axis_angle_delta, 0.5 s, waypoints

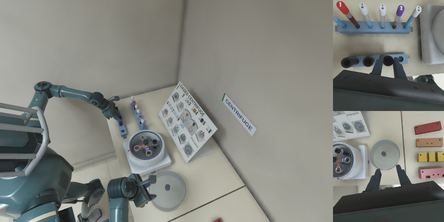R 409 -263 250, 50 0 -87, -1 -100 0, 43. L 480 295 95, 43 -19 -88, -39 -92 0, 27. Base. Camera 300 -518 1050, 37 55 -75, 85 -52 3

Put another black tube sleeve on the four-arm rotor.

right position: 0.0 0.0 0.0
left position: 1.3 -9.8 16.0; rotation: 0.01 0.00 -1.00 16.0; gripper: 0.0
base: 0.0 0.0 0.0
